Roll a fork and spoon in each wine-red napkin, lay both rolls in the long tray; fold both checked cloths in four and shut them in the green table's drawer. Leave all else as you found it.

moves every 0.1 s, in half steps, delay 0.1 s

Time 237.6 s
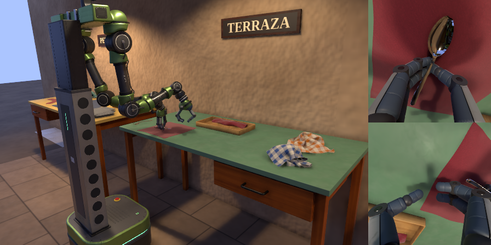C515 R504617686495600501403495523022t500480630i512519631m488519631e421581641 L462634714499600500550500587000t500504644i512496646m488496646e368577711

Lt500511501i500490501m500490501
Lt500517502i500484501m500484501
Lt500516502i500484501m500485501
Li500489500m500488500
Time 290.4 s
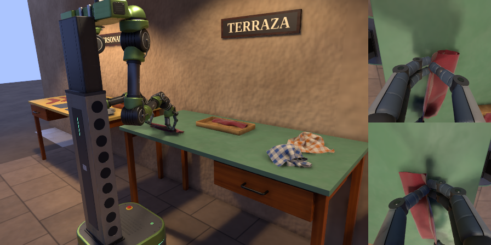C515 R481627684509599510429514431000t500492644i512503646m488503646e439578584 L438626726509599511565486575000t500507645i512495647m488496647e342577675

R491524489500502500500 L490526490
R496516493 L491518494500498500500
hold
R499504496
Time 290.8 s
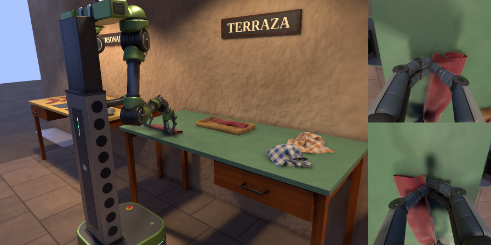C515 R480631682509599510429514431000t500492644i512503646m488503646e439578582 L436631724509599511565486575000t500507645i512495647m488496647e339576674

L497500500
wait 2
R500500494 L496500499
R497500492 L493500496
R491502486 L487502490
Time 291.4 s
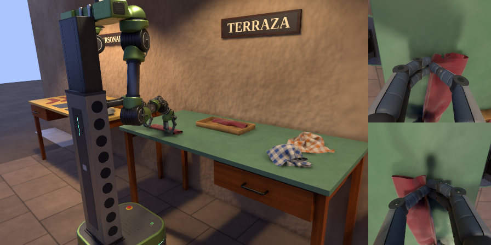C515 R479632682509599510429514431000t500492644i512503646m488503646e439578581 L436631724509599511564486575000t500507645i512495647m488496647e339576674

R489502483 L483502486
R486502480 L481502485
R486502480 L481502485
R487502482 L484502485
